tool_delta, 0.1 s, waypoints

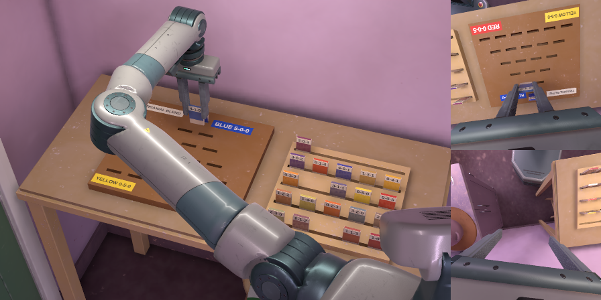R 643 1075 992, 0 100 0, -81 0 59, 128. L -114 1177 1259, 1 100 -1, -94 2 34, 37. Base. Camera 1316, -2 72 69, 100 3 0

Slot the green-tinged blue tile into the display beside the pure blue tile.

R500500500 L476534507498499500491 B500500500
